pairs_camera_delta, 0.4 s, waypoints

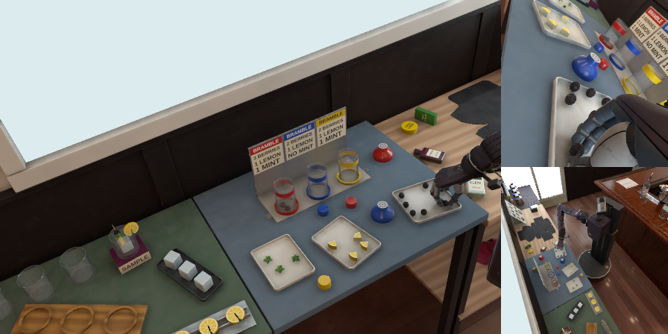R 511 90 1253, 14 75 64, -96 -7 29, 10, tips 13 26 105, 20 50 106, 6 48 105, -8 34 56, -18 33 50. Base. Camera 966, -14 -75 -64

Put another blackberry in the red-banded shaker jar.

position x=+0 y=+0 z=+0 grip=-10 thumb thumb_x=+0 thumb_y=+6 thumb_z=-1 index index_x=+0 index_y=-2 index_z=+0 middle middle_x=-1 middle_y=-2 middle_z=-1 ring ring_x=+0 ring_y=+0 ring_z=-1 little little_x=+0 little_y=+0 little_z=+0 | base forward=+0 left=+0 turn_left=+0.0
